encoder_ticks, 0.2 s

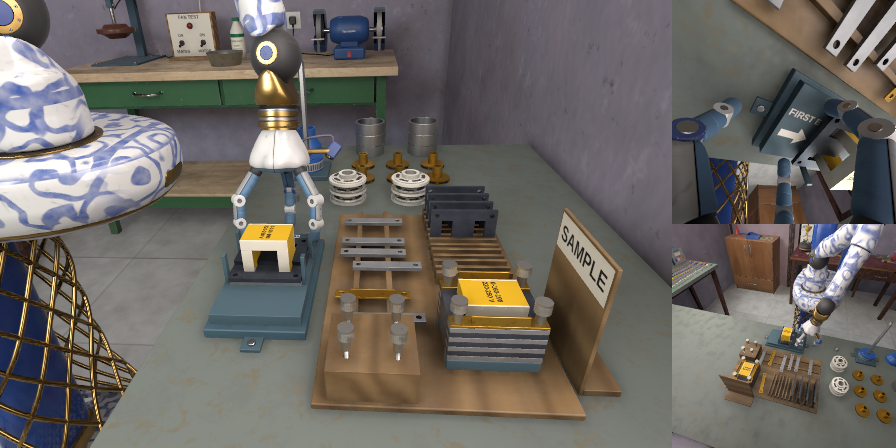R joints -41 45 -32 128 26 18 81, 397 13 35, 0 -26 -97, 0 -97 26, 101, tips 0 -61 147, 50 29 147, -49 29 147. Torso joints 576. Base. Camera 541 -579 355, -9 88 -47, 100 8 -3
1576,2559,1684,3509,2349,2250,2971,101,0,-61,147,50,29,147,-49,29,147,576,0,0,2048

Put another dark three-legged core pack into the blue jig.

1577,2557,1683,3510,2348,2250,2969,98,0,-58,146,49,29,147,-48,28,147,576,0,0,2048
